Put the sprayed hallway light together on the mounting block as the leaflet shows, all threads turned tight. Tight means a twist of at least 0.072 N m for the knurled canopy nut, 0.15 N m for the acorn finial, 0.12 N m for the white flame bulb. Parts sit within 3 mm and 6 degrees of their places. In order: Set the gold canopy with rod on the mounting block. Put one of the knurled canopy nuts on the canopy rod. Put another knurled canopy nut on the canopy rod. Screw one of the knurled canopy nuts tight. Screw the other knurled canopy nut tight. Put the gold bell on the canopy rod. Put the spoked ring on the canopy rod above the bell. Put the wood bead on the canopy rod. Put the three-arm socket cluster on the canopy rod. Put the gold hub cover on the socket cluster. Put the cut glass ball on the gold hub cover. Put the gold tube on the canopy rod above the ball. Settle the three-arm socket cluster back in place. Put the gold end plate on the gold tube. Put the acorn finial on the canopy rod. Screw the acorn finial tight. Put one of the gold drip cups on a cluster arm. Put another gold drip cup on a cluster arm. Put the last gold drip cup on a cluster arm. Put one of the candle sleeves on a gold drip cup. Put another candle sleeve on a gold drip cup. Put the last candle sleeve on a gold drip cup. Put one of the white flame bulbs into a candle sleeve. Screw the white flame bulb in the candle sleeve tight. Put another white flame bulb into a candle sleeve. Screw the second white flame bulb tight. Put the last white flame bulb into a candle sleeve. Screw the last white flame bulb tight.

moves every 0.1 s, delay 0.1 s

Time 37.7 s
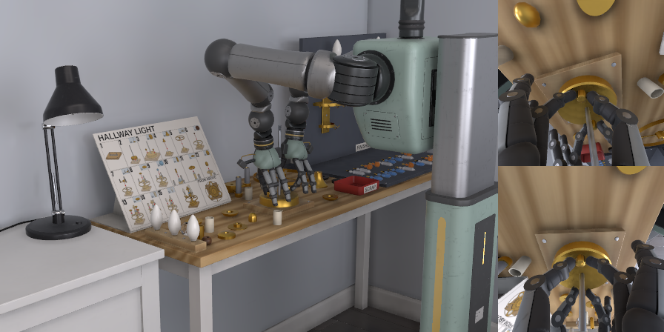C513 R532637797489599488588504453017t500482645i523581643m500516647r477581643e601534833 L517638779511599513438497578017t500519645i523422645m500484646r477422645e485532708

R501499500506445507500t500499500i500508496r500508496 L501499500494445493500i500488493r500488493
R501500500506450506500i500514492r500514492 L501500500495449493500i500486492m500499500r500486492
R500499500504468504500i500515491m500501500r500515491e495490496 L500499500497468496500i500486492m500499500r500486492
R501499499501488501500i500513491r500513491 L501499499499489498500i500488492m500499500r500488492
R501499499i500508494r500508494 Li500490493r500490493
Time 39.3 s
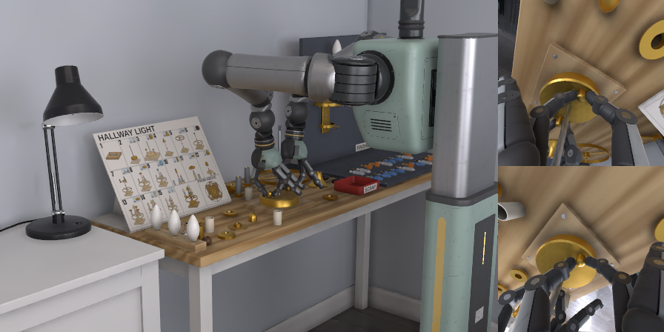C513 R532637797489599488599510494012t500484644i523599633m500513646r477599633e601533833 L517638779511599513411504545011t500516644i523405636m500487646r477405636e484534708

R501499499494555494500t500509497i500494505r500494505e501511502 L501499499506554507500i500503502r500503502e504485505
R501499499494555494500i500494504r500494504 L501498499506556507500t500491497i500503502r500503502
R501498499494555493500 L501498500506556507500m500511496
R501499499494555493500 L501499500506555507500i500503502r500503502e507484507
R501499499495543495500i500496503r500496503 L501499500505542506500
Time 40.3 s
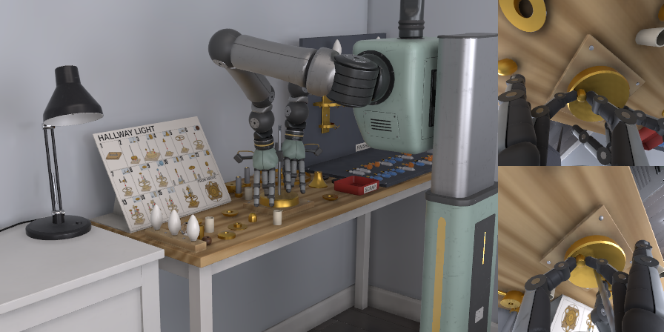C513 R532637797489599488520490403011t500485644i523586642m500513646r477586642e603541834 L517638779511599512520486597011t500516645i523412641m500488645r477412641e488524711

R501499499500497500500t500501500i500501499m500501500r500501499 L501498499500497500500t500501500m500501500
R501499499501484502500t500499500i500502499r500502499 L501498499499484498500m500499500
R501499499504464505500e498490499 L501499499497464495500t500501500
R501499499506450506500t500499500m500501500 L501500499495450493500t500501500
R500499499506446506500 L501500499494446493500m500500499
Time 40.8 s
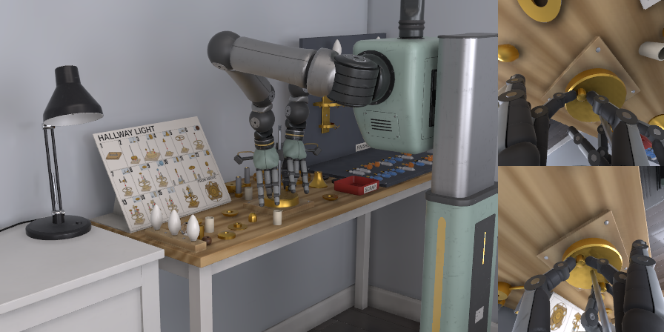C513 R532637797489599488554496416014t500483645i523585643m500515647r477585643e602537833 L517638779511599513484489598015t500518645i523412641m500485646r477412641e486528709

R500500499506446506500m500501500 L500500499494445493500e497516498
R501499500506445507500t500500499 L500499499494445493500
R501499500506445507500e495486496 L500499499494445493500
R501499500507444506500 L501499499494445493500
R501499499505457505500 L501499499496458494500
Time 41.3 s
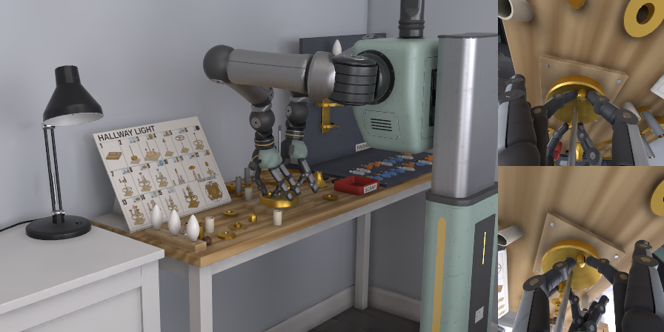C513 R532637797489599488599511502016t500482644i523586642m500515647r477586642e600530832 L517638779511599512407505538015t500518645i523412641m500485645r477412641e484536707

R501499498502479503500 L500500499498479497500
hold
R501499500
hold
hold
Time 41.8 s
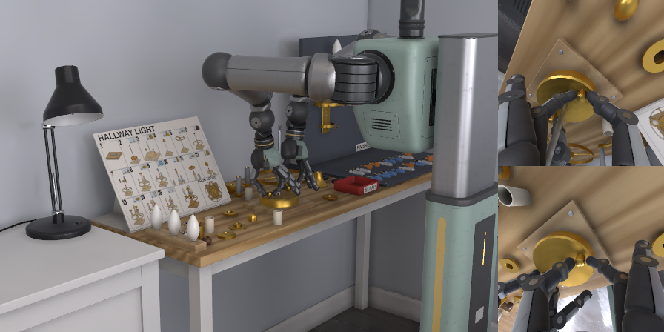C513 R532637797489599488594515531016t500482644i523586642m500516647r477586642e600529832 L517638779511599512401510510015t500518645i523412641m500485645r477412641e484538706

Rt500498501i500515489m500498500r500515489 Lt500498500i500485488m500498502r500485488
R500500500500501500500t500500501i500516487m500497499r500516487 L501499500500501500500t500496500m500502502
R500500500500502499500t500503499i500512491m500492497r500512491 L501499500501502500500t500498499m500500501r500488491
R501499499499507499500t500508498i500502499m500487495r500502499 L501499499501507501500t500494498i500498498m500506497r500498498
R501498498497525497500t500509497i500496503m500487495r500496503 L501499499503525503500t500492497i500506505m500510495r500505504
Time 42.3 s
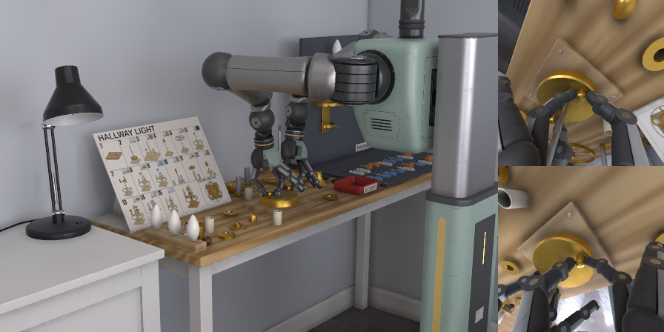C513 R532637797489599487596514526012t500483644i523599633m500512646r477599633e600529832 L517638779511599513402509515013t500516645i523399630m500486646r477398630e484538706

R501498499495544495500i500493505m500487495r500493505 L501499499505544506500t500490497i500506505m500512495r500507506e504485506
R500499499495553494500i500494504r500494504 L501499499506553507500i500506505r500506504
R500499499494555494500i500497502r500497502 L501498499506555508500t500490496i500506505r500504503
R501499499494555494500e503514502 L501498499506554508500i500507505r500503502
R500498499494555494500m500486494 L501499499506555507500i500507504r500505503
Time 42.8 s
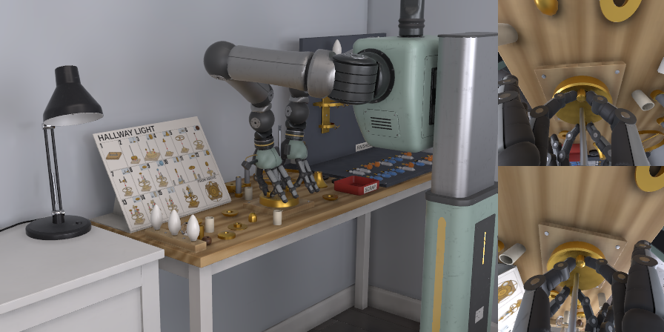C513 R532637797489599487579501439011t500484644i523586642m500512646r477586642e602536833 L517638779511599513451494587010t500515645i523408638m500487645r477409638e485530709

R500498499494556494500 L500498499506556507500i500505503r500503502e507483507
R500499499494551494500 L500498499506551507500i500506503r500504502
R500499499496533496500 L501499499504533505500i500507504r500504502
hold
Li500505502r500504502
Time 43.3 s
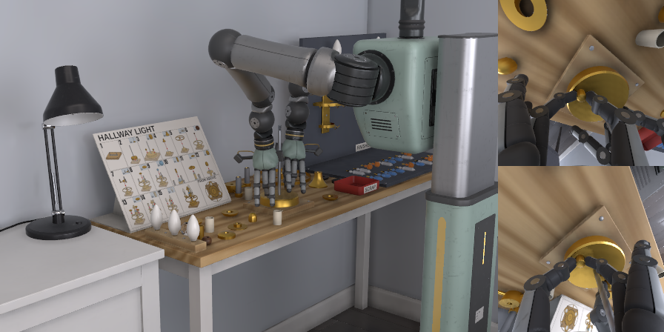C513 R532637797489599488520490403011t500484644i523586642m500513646r477586642e603541834 L517638779511599512521485597010t500515645i523418643m500487645r477415642e488524711

Lr500504502
Rt500504499i500502499m500489496r500502499 Lt500492497m500508498
R501499499500498500500t500501500i500501500m500496499r500501500 L500498499500498500500t500497499i500498500m500503499r500499500
R501499499501493501500t500499500m500501500 L500498499499493499500t500501500i500498499m500499500r500497499
R501499499503475503500e497491499 L501499499498475496500
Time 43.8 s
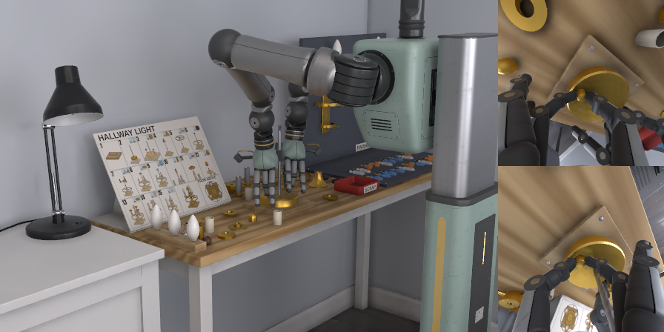C513 R532637797489599488525491404013t500484644i523586642m500514647r477586642e603541834 L517638779511599512516486598013t500516645i523419644m500486645r477416643e488524711

R501499499505456505500t500499500 L501499499496456494500t500501500r500499499
R500499500506446506500t500499500m500501500 L501499499494446493500i500499500m500500499e494516495
R500499500506445506500t500499500i500502499r500502499 L500499499494445493500t500501500
R501500500507445507500 L501500499494445493500m500499500
R501500499507445507500m500501499 L501500499494444493500e496516496
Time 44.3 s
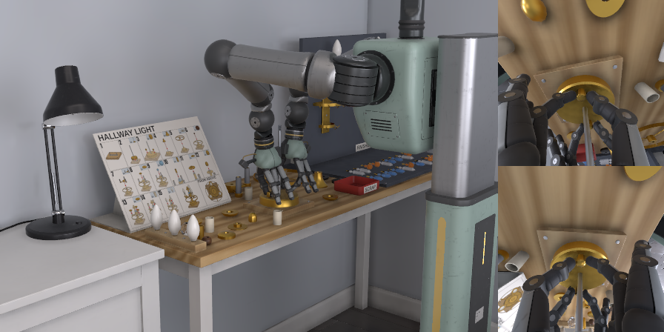C513 R532637797489599488592506462016t500482644i523587642m500515647r477587642e601534833 L517638779511599512430499571015t500518645i523418644m500485645r477416642e485533708

R501499500506445506500t500501500i500504498m500502499r500504498e496486497 L501499499494445493500
R501499500506448506500i500507495m500502500r500507495 L501499499495449493500m500501500
R501498500504468504500i500506496r500506496 L500499500497469496500t500501499i500493496m500500501r500494497
R501499498 L500500500499489499500r500493496
L501499500500498500500i500493496
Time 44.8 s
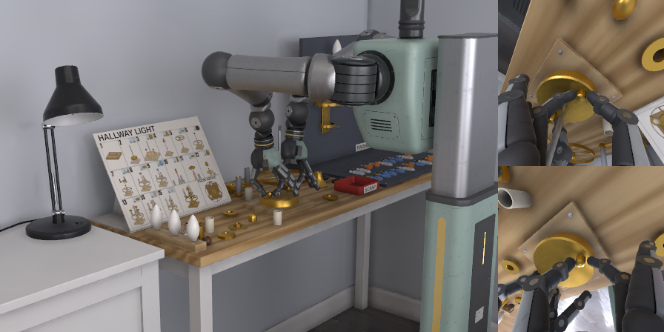C513 R532637797489599488594514531018t500482644i523592638m500517647r477592638e600529832 L517638779511599513401510510017t500519645i523414641m500484646r477410639e484538706

hold
L501499499i500493495m500499500
Rt500498501i500509492m500498500r500509492 Lt500499500i500487490m500501500r500486489
Rt500499501 L501499499500501500500t500496500m500502500
R501499500500501500500t500503499i500507494m500494498r500507494 Lt500498500i500493495m500504499r500489491
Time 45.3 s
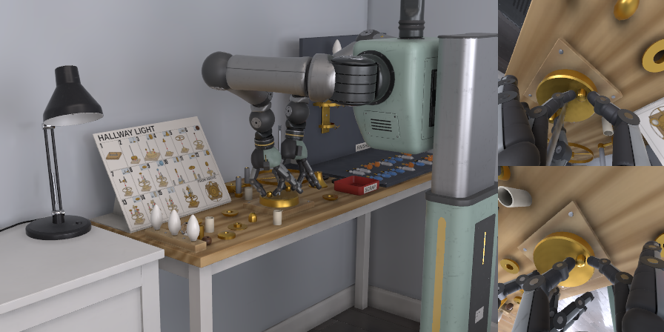C513 R532637797489599488594514530017t500481645i523597634m500516647r477597634e600529832 L517638779511599513401510510016t500518644i523400632m500485646r477403634e484538706

R501499500500502500500t500507498i500501499m500489496r500501499 L500499499500502500500t500500501i500497497m500500501r500495495
R501499499499507499500t500501500i500505496m500499500r500505496 L500499499501507501500t500499500i500499499m500502500r500498498
R501499499497525497500t500501500m500499500 L501499499503525504500t500495498i500501500m500507497r500501501
R501499499495544495500t500504499i500503497m500494498r500503497 L501500499505544506500t500492497i500503503m500513495r500506505
R501500499494553494500t500508497i500497502m500488495r500497502e503512503 L501500499505553507500t500491496i500506505m500513494e503484505
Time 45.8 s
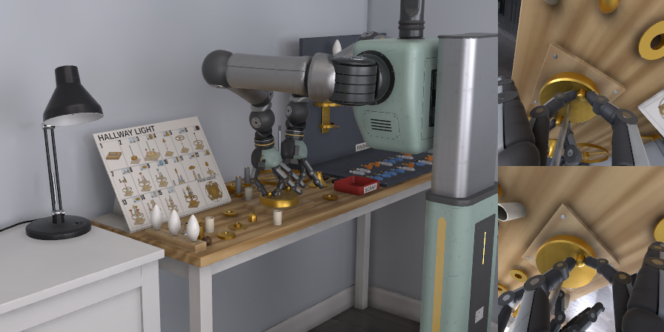C513 R532637797489599488599510494013t500483645i523600632m500513646r477600632e601532833 L517638779511599513411504545011t500517644i523402633m500487646r477400631e484535707

R500500499494554494500t500509497i500494505m500488495r500494505 L500499499506554507500t500491497i500506505r500506505
R500499499494555494500t500509497i500494504m500488495r500494504 L500499499506555508500i500506505r500506505
R500499499494554494500i500496503r500496503 L500499499506554508500i500505504m500512496r500507505e506484507
R500499499494555494500i500497502m500487495r500497502 L500499500506555507500r500507505
R500499499494551494500i500495503r500495503 L500498500505551507500
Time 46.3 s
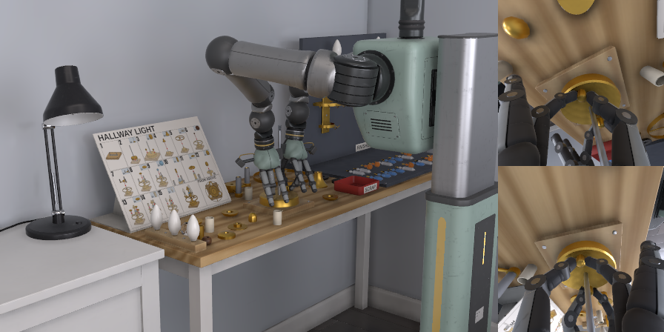C513 R532637797489599488556496417011t500484644i523591638m500513646r477591638e602538834 L517638779511599512481490598011t500516645i523410639m500488645r477409639e486528709

R500499499496532496500i500497502r500497502 L501498500504532504500i500501501r500504502
Ri500497502r500497502 L501499499502512502500
R501500499500502500500i500497502r500497502
Rt500506498i500498501r500498501 L501499499500500500500t500492497m500510496r500504502
R501499499 Lm500509497r500505503
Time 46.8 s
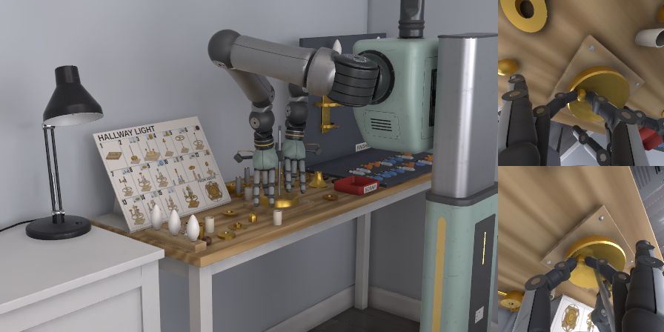C513 R532637797489599488520490402011t500485644i523586642m500513646r477586642e603541834 L517638779511599512520486597011t500517645i523412641m500488646r477415642e488524711

Lt500493497m500508497r500505503
Rt500504498i500499500m500490496r500499500 Lt500495498m500506498r500503501
R501499499500498500500t500501500i500499500m500497499r500499500 L501499500500498500500t500498499i500499500m500502499r500499499
R501499499501493501500t500499500i500501500m500501500r500501500e497494499 L501499500500493499500t500501500m500499500r500497498
R501500499503475503500i500501500r500501500 L501499499498475496500
